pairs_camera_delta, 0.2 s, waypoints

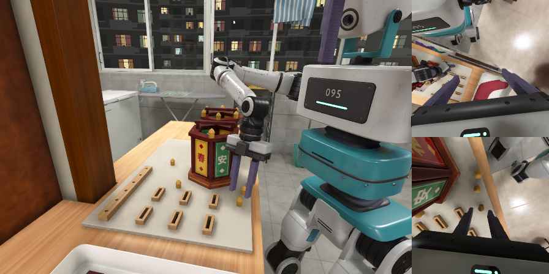R 108 166 651, -13 97 21, 76 23 -61, 44. L 230 -119 300, -1 94 34, 30 33 -90, 128. Base. Camera 442, 1 -94 -34

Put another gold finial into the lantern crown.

R: position x=+0 y=+19 z=+4 | L: position x=+0 y=+0 z=+0 | base forward=+0 left=+0 turn_left=+0.0
